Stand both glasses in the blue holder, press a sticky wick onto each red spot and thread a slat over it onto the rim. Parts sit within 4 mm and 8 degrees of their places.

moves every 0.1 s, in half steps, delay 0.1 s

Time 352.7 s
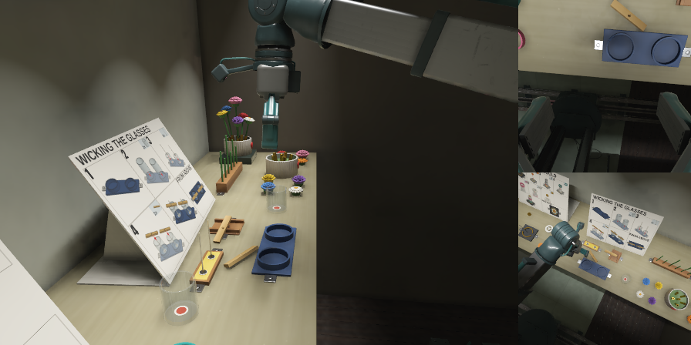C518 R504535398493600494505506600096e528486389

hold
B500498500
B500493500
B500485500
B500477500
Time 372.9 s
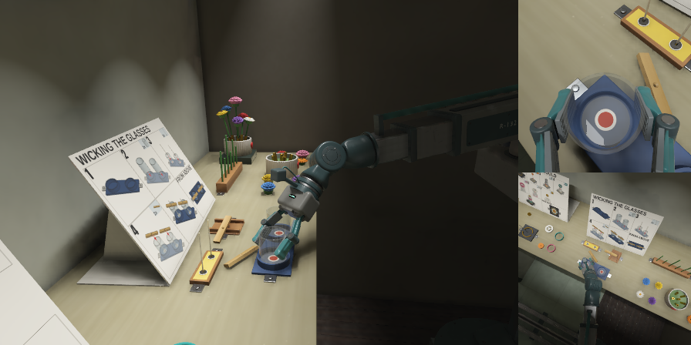C518 R502591403441565452437500578058e560550435

hold
hold
hold
hold
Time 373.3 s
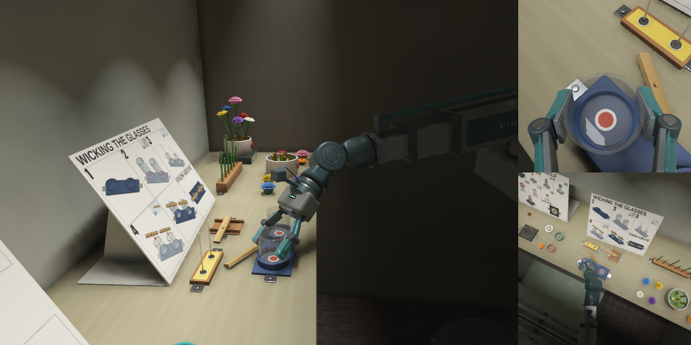C518 R502591403441565452437500578064e560550435

hold
hold
hold
R500488500
R500472500
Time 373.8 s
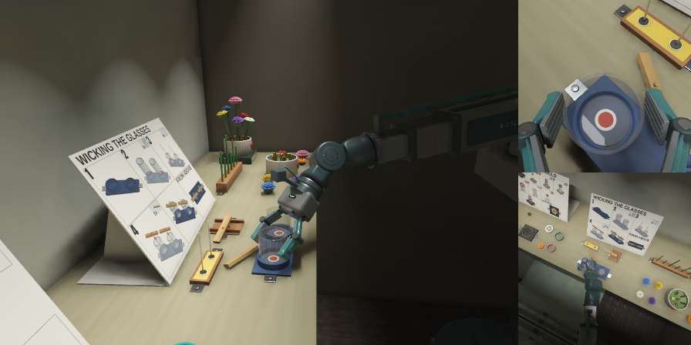C518 R502591403441565452437500578076e560550435

R500442500
R496420501
R479406506
R459406513500500500460
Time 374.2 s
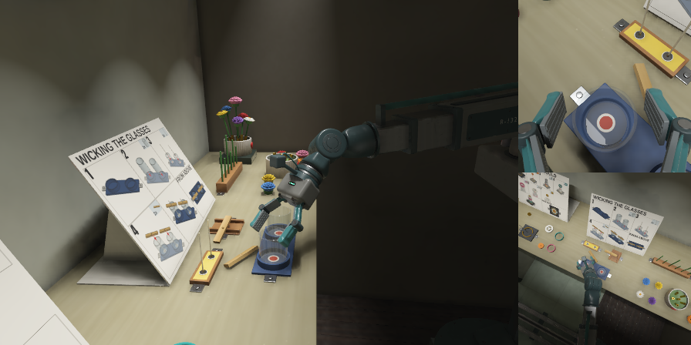C518 R502582403441565452437500578076e560544435

R427422522499500502460
R402442527499500502460
R386468533499500502461
R385490535
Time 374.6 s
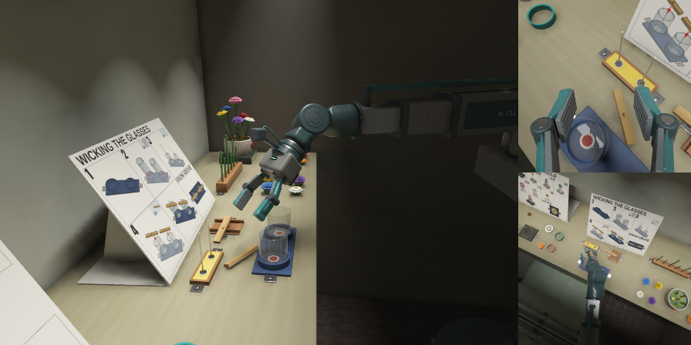C518 R491570406441565453438500578051e551533437

R404506528
R431514523
R461514511
hold
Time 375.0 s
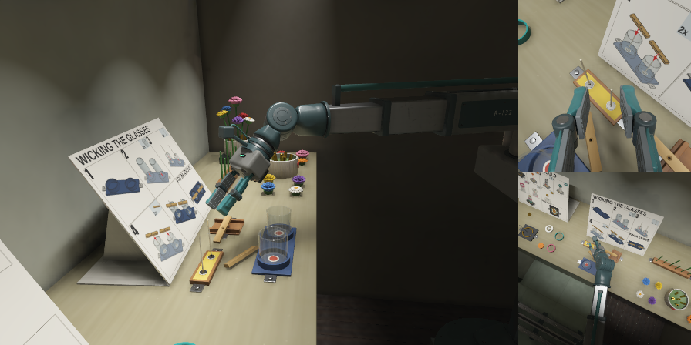C518 R476570411441565452437500578030e535533441

hold
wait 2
R495508496
R490520493
R481536486
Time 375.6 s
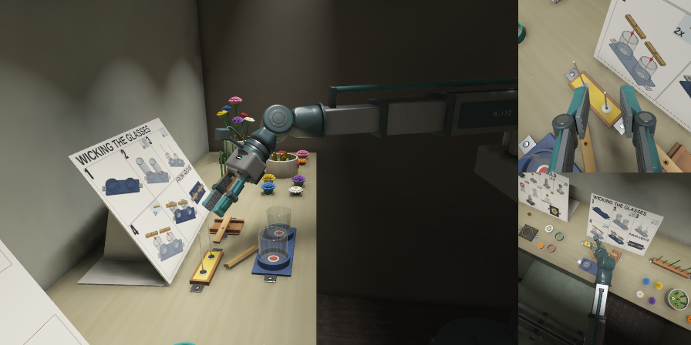C518 R475571411441565452437500578030e533534441

R478544483500500500486
R479540486
R486532490
hold
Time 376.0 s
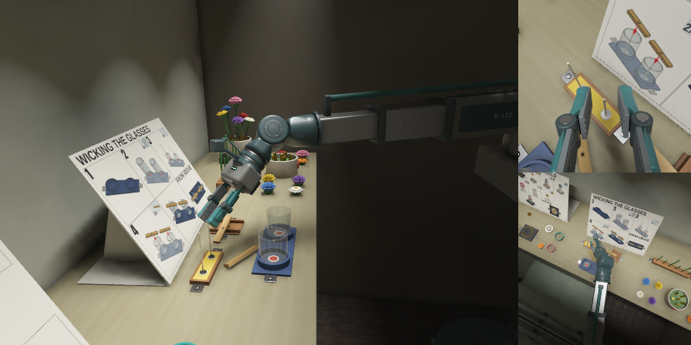C518 R471577409441565452437500578021e530539439

hold
hold
R500500500500500500484
hold
hold
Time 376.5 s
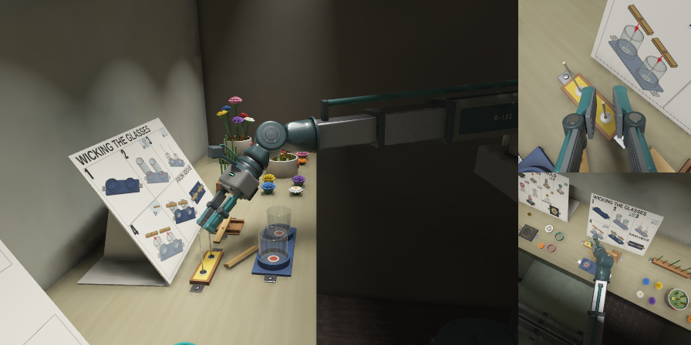C518 R471579408440565452437500578016e529541439

hold
hold
R500500500
hold
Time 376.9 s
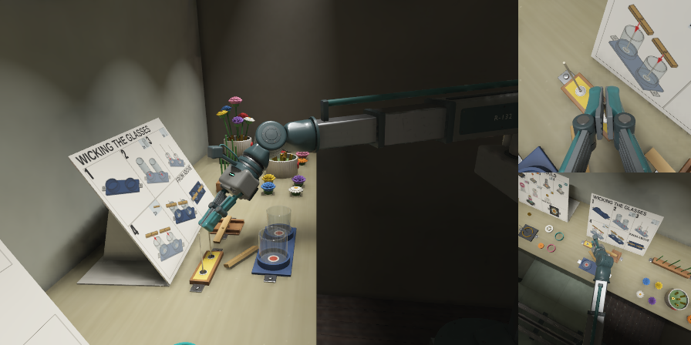C518 R471579408441565452437500578002e529541439

hold
R504486501
R509470505
R523444515
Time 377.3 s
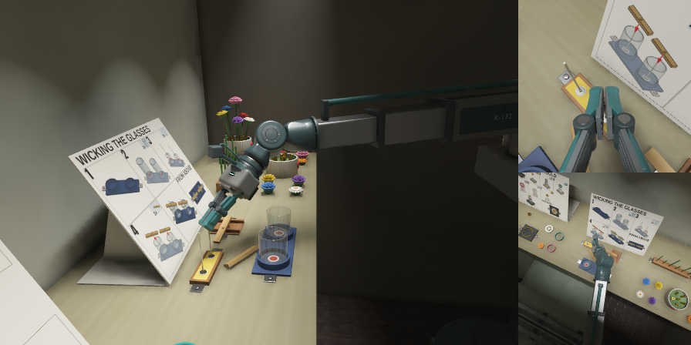C518 R471578408440565452437500578001e529541439

R541424525
R560416539
R578416548
R590428556
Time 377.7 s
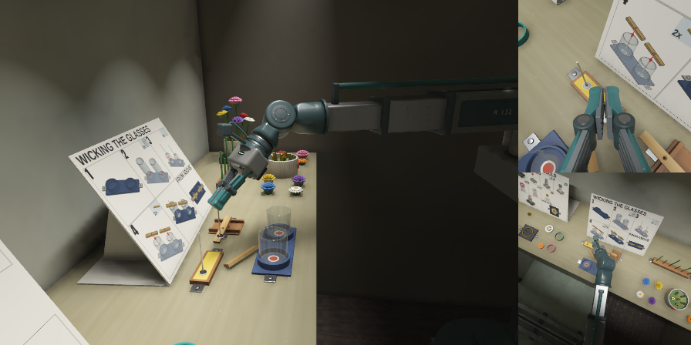C518 R477567412440565453438500578001e535532442

R599440561
R604458564
R605478567
R600508563
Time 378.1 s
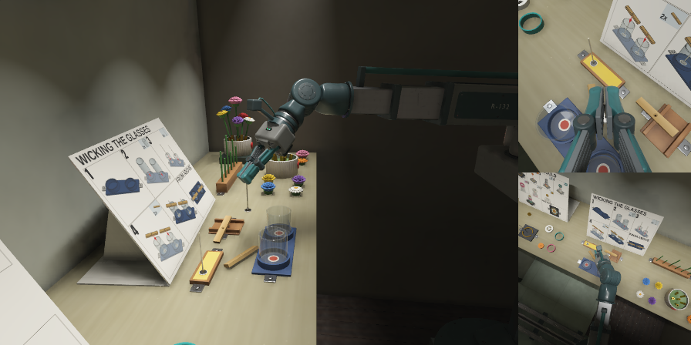C518 R493558422440565452438500578001e550523450

R590540554
R567570541
R544588528
R523580515
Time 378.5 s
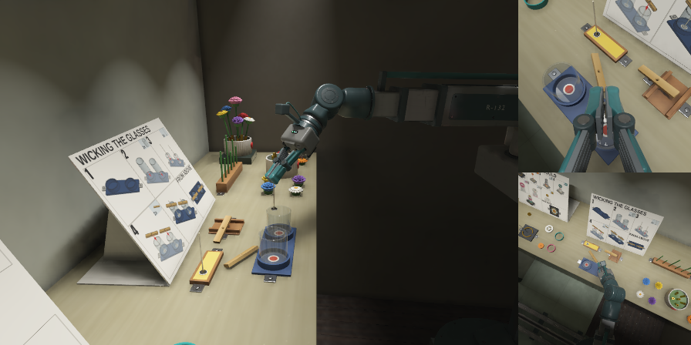C518 R507564430440564452437500578001e565527458

R509562505
R504536501
hold
hold
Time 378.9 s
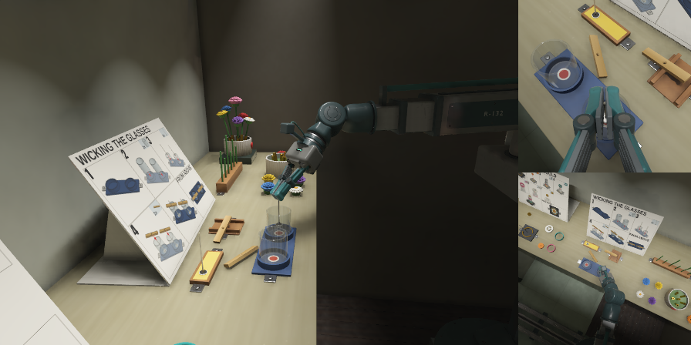C518 R509573432440565452437500578001e568536459

hold
hold
R500510500
R500518500
R498528499
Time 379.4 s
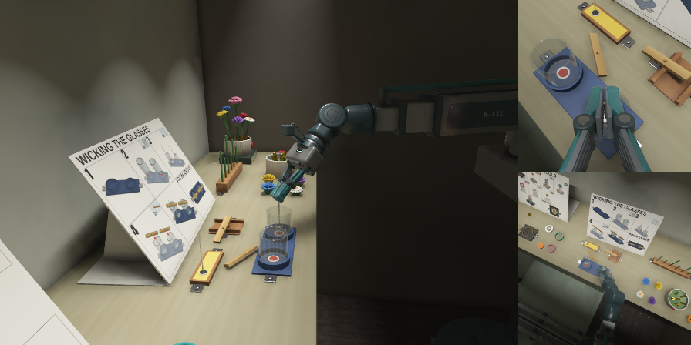C518 R509574432441565452437500578001e568536459

R498532499
R498530499
R500522500
hold
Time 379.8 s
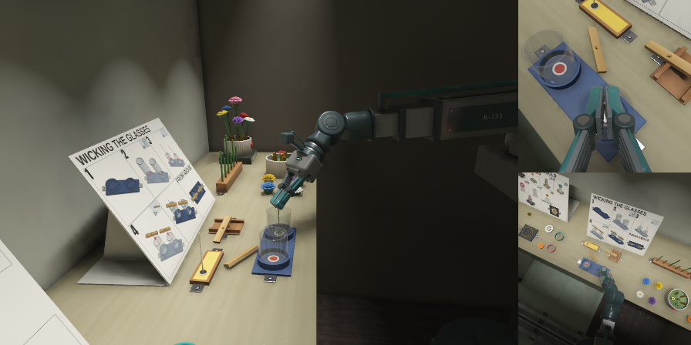C518 R509579432440564452438500578001e567540459

R500512500
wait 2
R500506500
R500502500501500496510
hold
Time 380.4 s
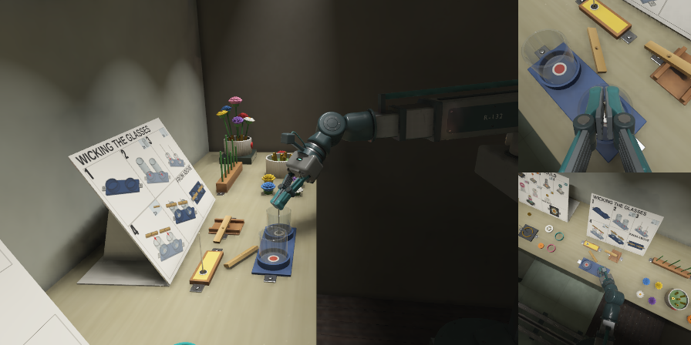C518 R509579432440564452438500578001e568541459

hold
R500500500
hold
hold
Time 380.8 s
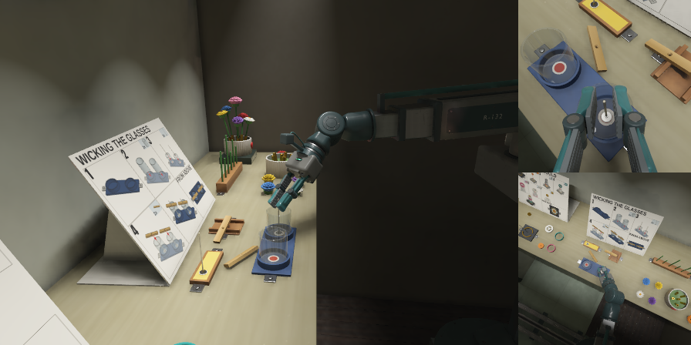C518 R509579432441565452438500578016e567541459

hold
hold
R500486500
R499472498
R489450488
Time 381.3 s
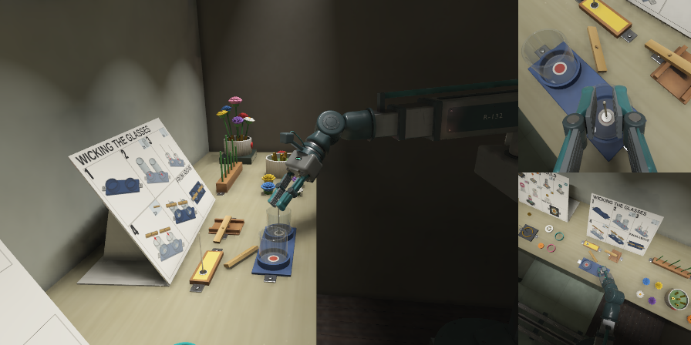C518 R509578432441565452438501578016e567540459

R473436473499500502514
R448440451
R429454431
R412472418
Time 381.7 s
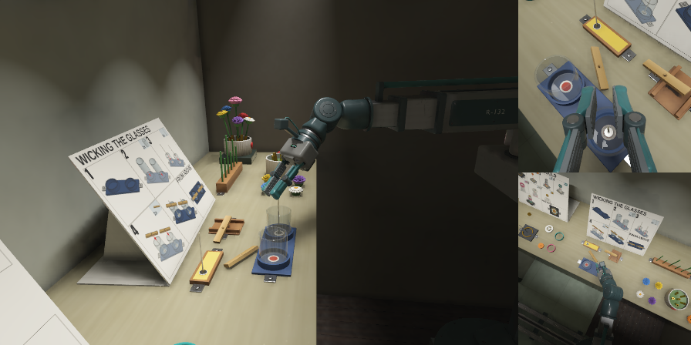C518 R504569427440565452438500578019e564533456

R404486409500500500500
R403494406
R403502406
R404510407
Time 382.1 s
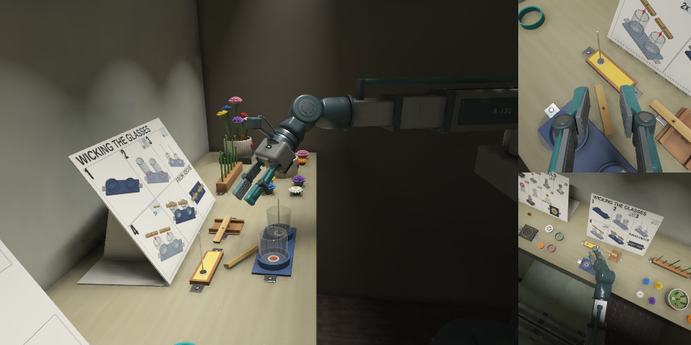C518 R489566413441565452438500578030e549530445

R411518413
R427524430
R448522449
R471516473
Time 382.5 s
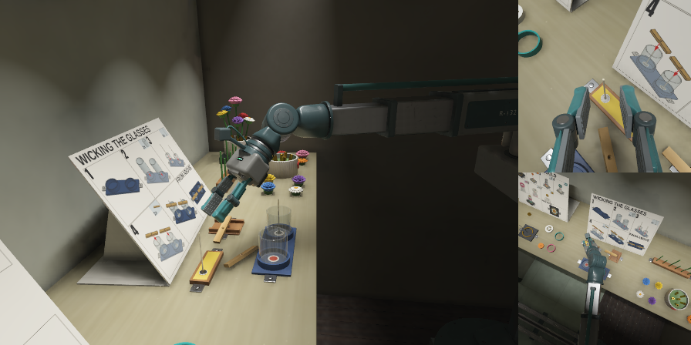C518 R475569399441565452438500578030e534532432

hold
hold
hold
hold
R495510496
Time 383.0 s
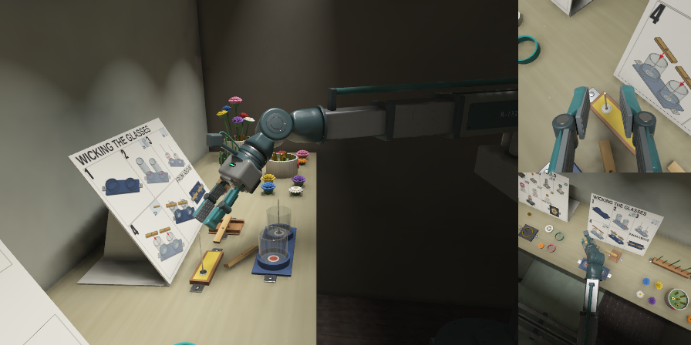C518 R472571397440565452438500578030e531534429

R490522491
R484536485
R478546481500500500486
R482542484
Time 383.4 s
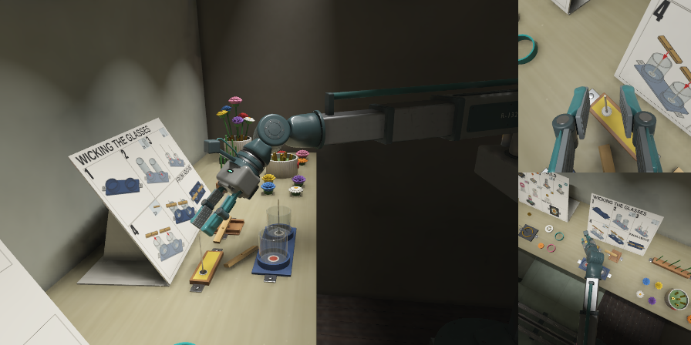C518 R471574396440565452438500578030e529536428

R486532490
R493518496
hold
hold
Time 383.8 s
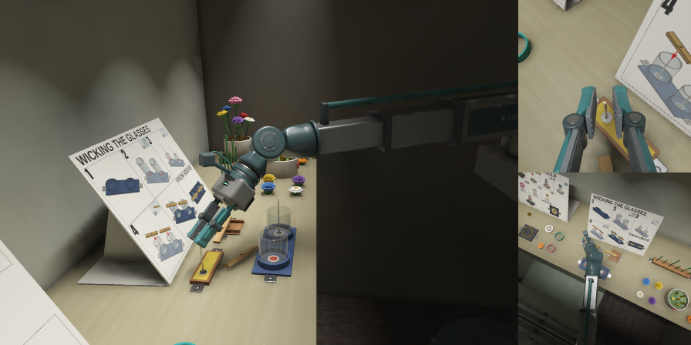C518 R468579394440565452438500578016e527541427

R500500500500500500484
R500500500
hold
hold
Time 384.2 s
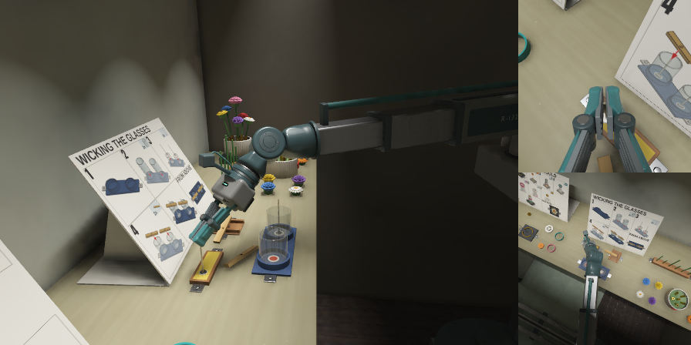C518 R468579394440565452438500578002e527541426

hold
hold
R504484501
R510466503
R527436508
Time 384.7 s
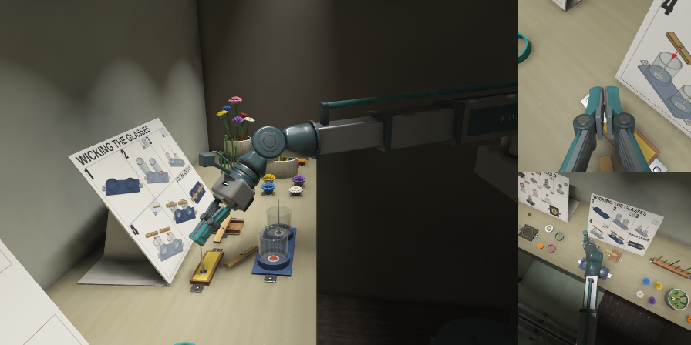C518 R469578394440565452438500578001e527541426

R548416514
R573406522
R593410525
R608426530
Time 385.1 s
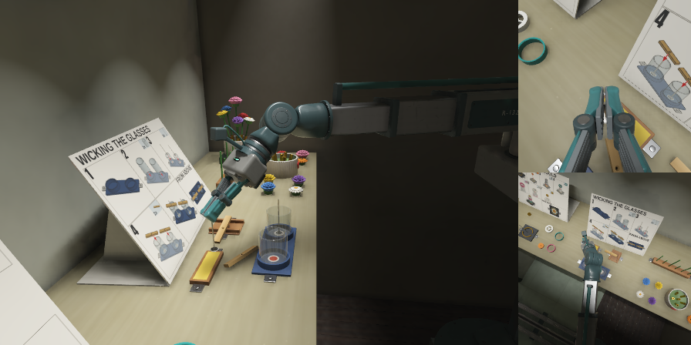C518 R477566396440565453438500578001e533531428

R616448532
R615484534
R608522530
R583562523
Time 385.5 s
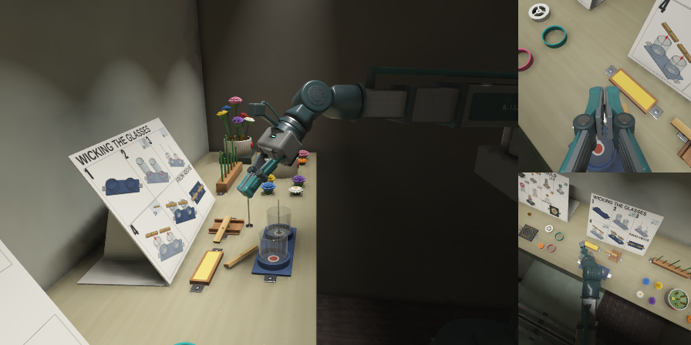C518 R495558401440565452438500578001e551523433

R556588515
R529586509
R513568504
R506540502
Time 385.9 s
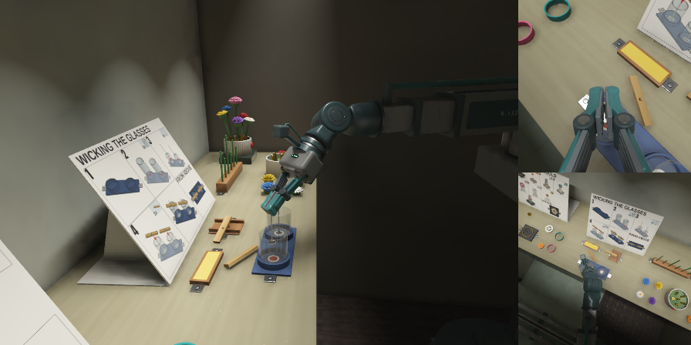C518 R504570404440564452438500578001e562532436

R502520501
hold
hold
hold
R500508500
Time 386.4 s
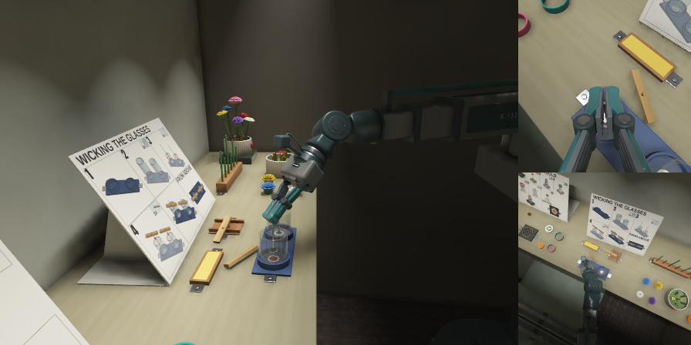C518 R504574404440565452438500578001e562537436

R500518500
R500528500
R500532500
R500528500
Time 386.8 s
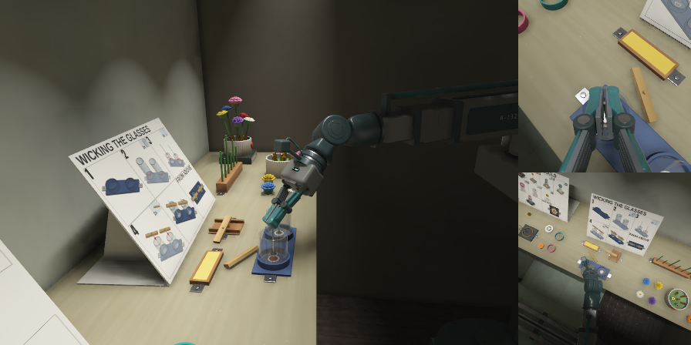C518 R504577404440565452438500578001e562538436

R500522500
R500514500
hold
hold
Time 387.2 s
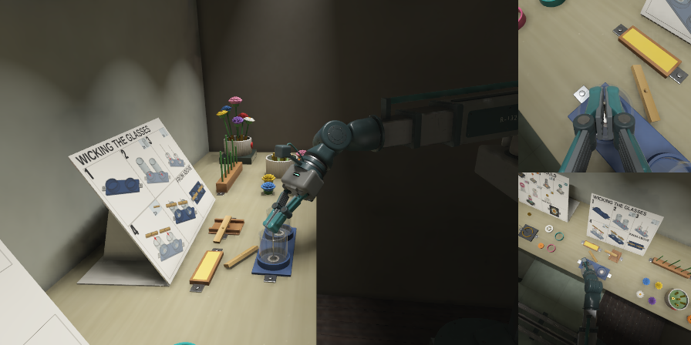C518 R504579404440564452438500578001e563541436

R500506500
R500502500502500499510
R500500500
hold
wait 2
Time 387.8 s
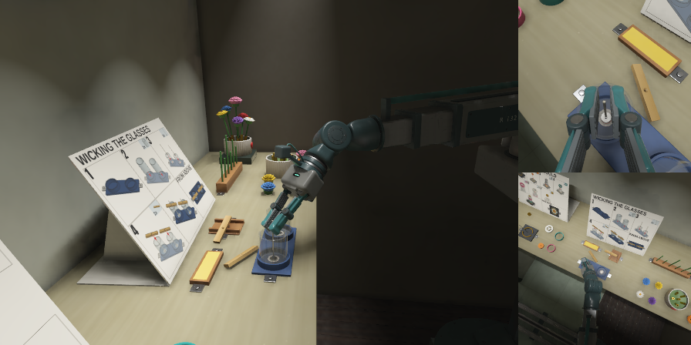C518 R504579404440565453438500578015e563541436

hold
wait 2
R498486499
R496470501
R479460502501498498500
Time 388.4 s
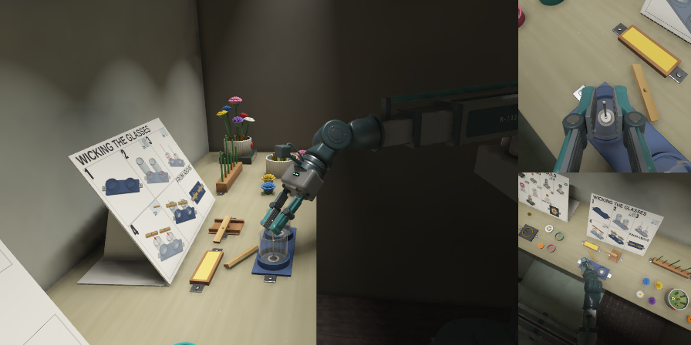C518 R504579404440565453438500578016e563540436

R460464503503494497509
R432494505507486492500
R415530506512478487500
R412564507515474484500
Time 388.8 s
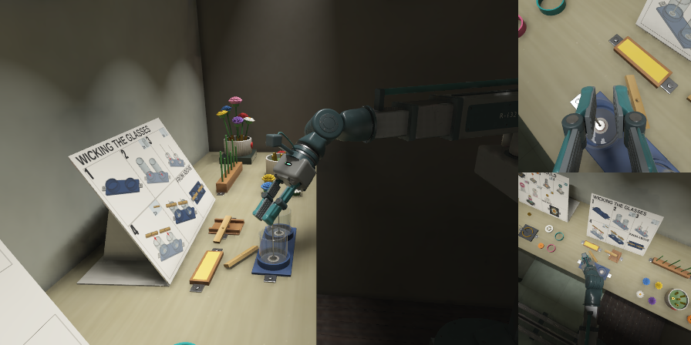C518 R499573404443566452436500577020e556535436

R421584508515474484500
R442582506512480487500
R461570505509486492500
R480544503
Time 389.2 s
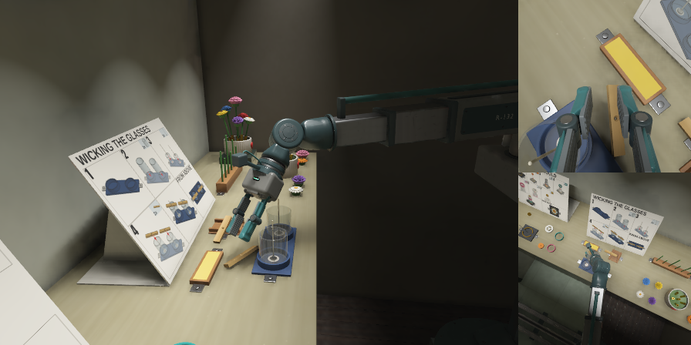C518 R486585405455575451426500567025e536541438

hold
hold
hold
hold
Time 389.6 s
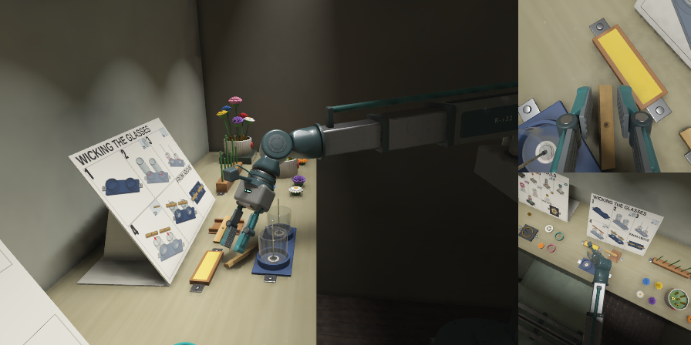C518 R484590406458576451424500565025e532545438

R500506500
R500514500
R499526502
R499534502
R499534502
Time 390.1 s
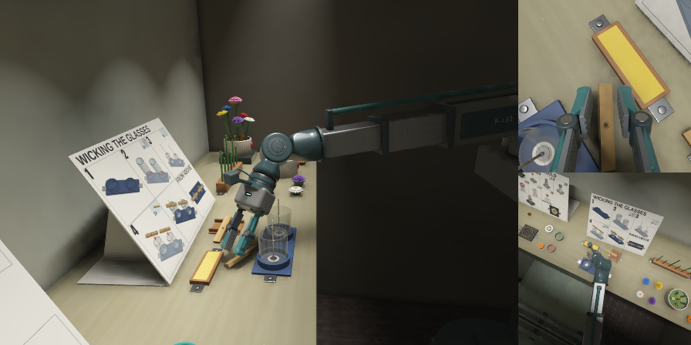C518 R484593406458576451424500565025e532546438

R500528500501500498500
R500518500
hold
hold
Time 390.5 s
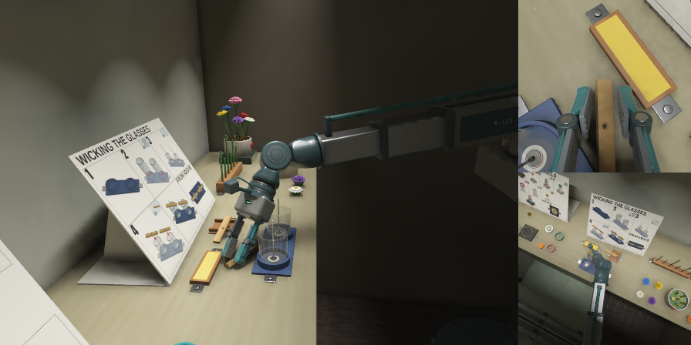C518 R484597406459577451424500565025e532550438

R500500500500500500487
hold
hold
hold
hold
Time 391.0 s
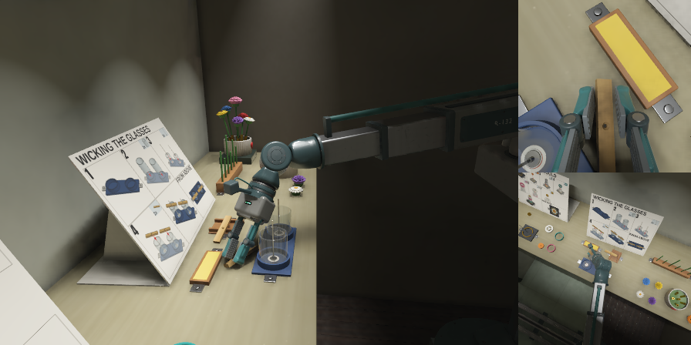C518 R484597406459577451424500565017e532551438

hold
R500500500500498500494
R500500500500488500500
R500500500500476500500
R500500500500472500500
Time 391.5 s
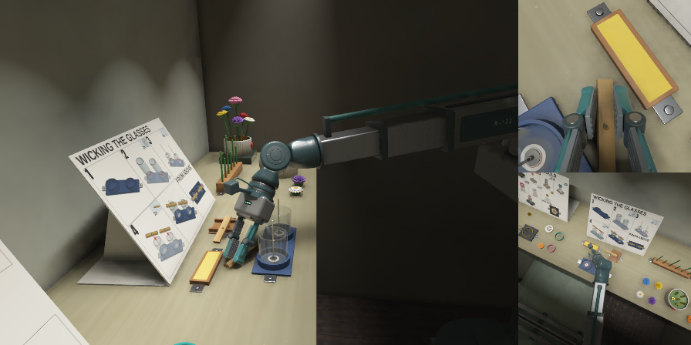C518 R484597406460577450422500562016e531551438

R500500500500474500500
R500500500500482500500
R500500500500490500510
R500500500500496500508
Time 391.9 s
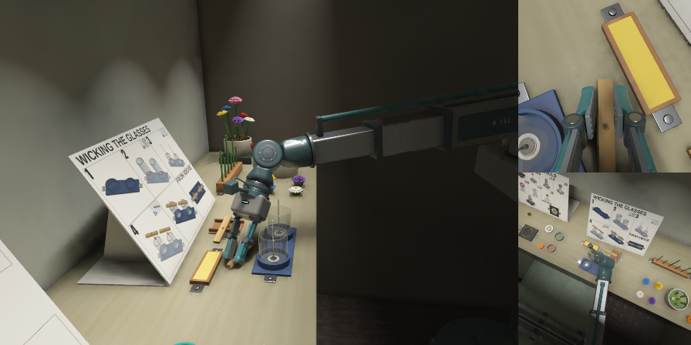C518 R484597406467577445414500551016e527551440

hold
hold
R500500500500500500481
hold
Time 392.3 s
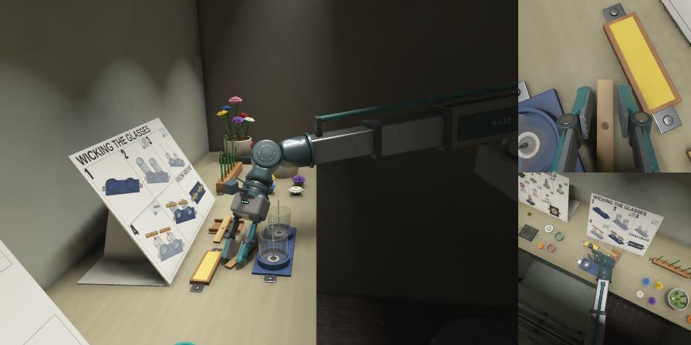C518 R484597406468577445414500550023e527551441

hold
hold
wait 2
R501484502
R503464505500496500500
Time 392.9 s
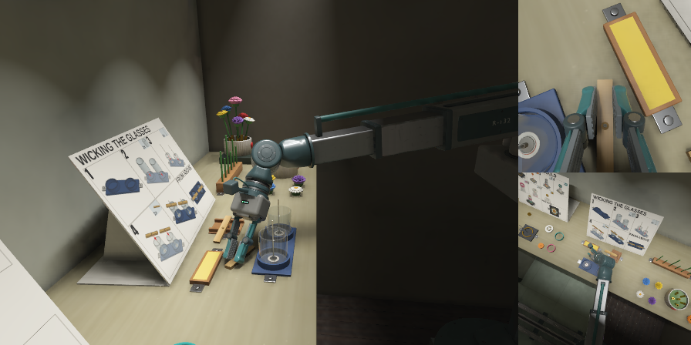C518 R484597406468577445414500550015e527551441

R512430516500488500500
R522406532500480500500
R537396553500474500500
R551400574500470500500
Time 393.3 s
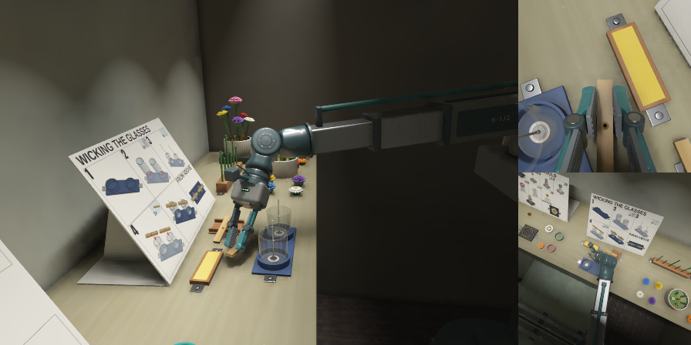C518 R485588408470577443411500546015e527543443

R563412592498468499500
R570428602498466499500
R574446610498466499500
R574464608500468500500
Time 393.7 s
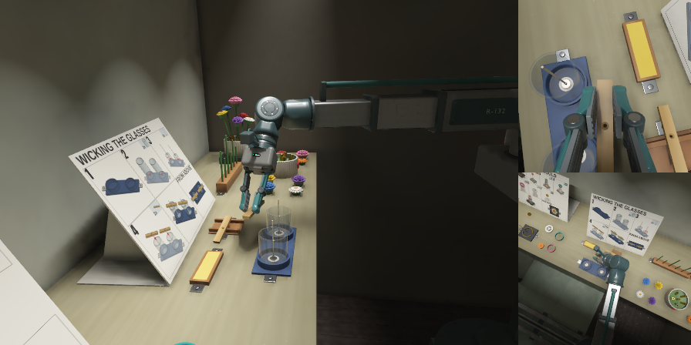C518 R494573421480577439405500531015e530530457

R563484592501474498500
R548498571501480498500
R527504541501486498500
hold
